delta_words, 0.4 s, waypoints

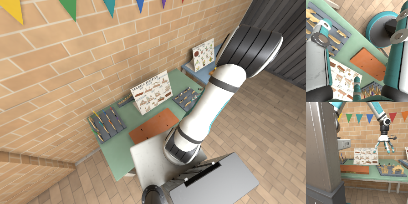R 388 696 473, 0 100 0, -91 0 -41, 158, tips 0 -90 147, 112 -36 130, 53 73 147, -53 73 147, -112 -36 130. Base. Camera 1002, 0 83 56, 100 0 0

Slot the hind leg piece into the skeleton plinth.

R down 87 away 1t500500500i501499499l499499499 B500500500
